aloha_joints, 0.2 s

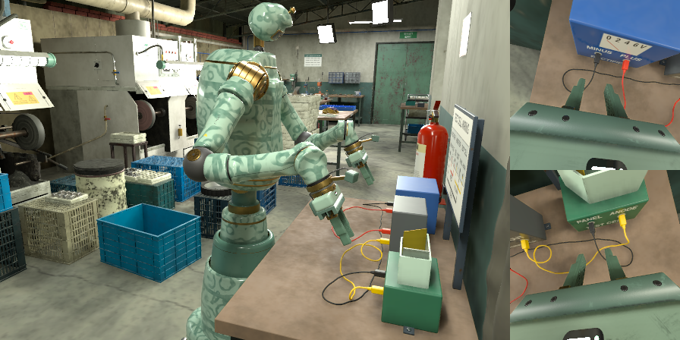R joints -22 41 31 114 69 -84 31, 358 -524 130, 49 -10 -87, -20 -98 0, 36. L joints 34 12 -52 105 46 -111 79, 474 32 129, 49 -10 -87, -20 -98 0, 36. Torso joints 366. Base. Camera 284 -1446 510, -16 96 -23, 99 16 0
[0.589, 0.203, -0.899, 1.841, 0.798, -1.933, 1.374, 0.33, -0.387, 0.715, 0.536, 1.995, 1.203, -1.460, 0.546, 0.33, 0.366, 0.000, 0.000, 0.000]

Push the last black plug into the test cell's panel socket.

done
